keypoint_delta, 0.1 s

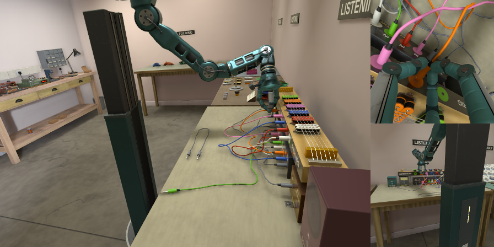R 350 347 937, 4 100 -1, 15 0 99, 6, tips 0 -18 153, 5 3 148, -9 5 149. Base. Camera 505, -4 38 92, 100 10 0

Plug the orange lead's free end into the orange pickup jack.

R499500500501500506500500495t500519490i489494492m514492491 B500500500
